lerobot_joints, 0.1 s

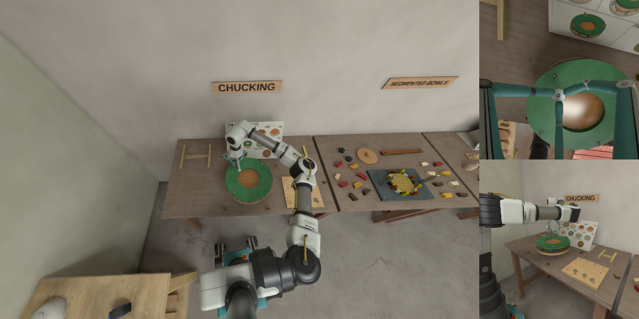R joints 86 30 -75 80 -97 101 -17, 589 -82 118, -1 0 -100, -41 -91 1, 19, tips 0 -15 166, 14 8 166, -14 8 166. Torso joints 331. Base. Head -10 58. Camera 91 -18 1007, 52 -9 -85, -17 -98 0
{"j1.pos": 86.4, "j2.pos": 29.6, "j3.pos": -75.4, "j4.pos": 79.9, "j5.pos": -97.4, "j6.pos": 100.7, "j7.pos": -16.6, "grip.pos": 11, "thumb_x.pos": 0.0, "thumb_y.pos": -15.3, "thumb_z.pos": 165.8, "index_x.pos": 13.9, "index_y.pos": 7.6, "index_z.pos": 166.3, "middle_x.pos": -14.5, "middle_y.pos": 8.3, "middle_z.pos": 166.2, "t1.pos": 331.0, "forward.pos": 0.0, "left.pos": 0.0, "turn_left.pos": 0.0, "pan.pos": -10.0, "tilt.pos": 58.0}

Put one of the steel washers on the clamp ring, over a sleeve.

{"j1.pos": 86.9, "j2.pos": 27.5, "j3.pos": -75.5, "j4.pos": 77.4, "j5.pos": -97.9, "j6.pos": 100.2, "j7.pos": -17.0, "grip.pos": 2, "thumb_x.pos": 0.0, "thumb_y.pos": -10.3, "thumb_z.pos": 163.5, "index_x.pos": 6.9, "index_y.pos": 3.7, "index_z.pos": 162.5, "middle_x.pos": -7.5, "middle_y.pos": 4.4, "middle_z.pos": 162.4, "t1.pos": 331.0, "forward.pos": -0.1, "left.pos": 0.1, "turn_left.pos": 0.0, "pan.pos": -9.9, "tilt.pos": 58.0}
